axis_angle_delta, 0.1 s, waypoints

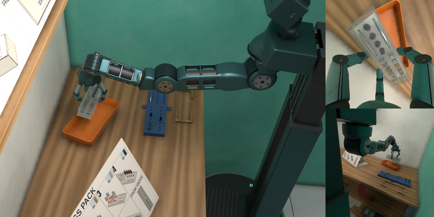R 729 41 144, 12 -1 -99, -45 89 -7, 63, tips 0 -35 150, 45 26 152, -27 16 150. Base. Camera 266 1198 1292, 9 -71 -70, -98 -19 6

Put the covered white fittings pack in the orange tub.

position: -0.1 0.0 -1.1; gripper: 4.7; thumb: 0.0 0.5 -0.1; index: -2.6 -1.5 -0.5; middle: 0.6 -0.3 -0.2
base: 0.0 0.0 -0.1
